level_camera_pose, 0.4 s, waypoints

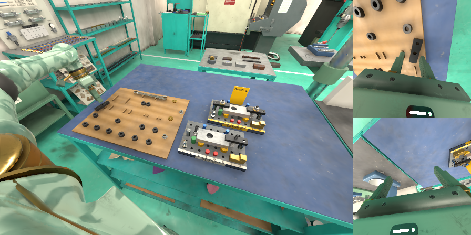R 497 264 130, 26 87 41, -84 -1 54, 110. L -398 396 526, 23 97 -8, -72 23 66, 40. Base. Camera 1324, 0 71 70, 100 0 0
R624566283526587541416499554110 L400599381523597492428523566040 B500500500

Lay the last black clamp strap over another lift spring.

R624566282 L401608381518598497425516564040
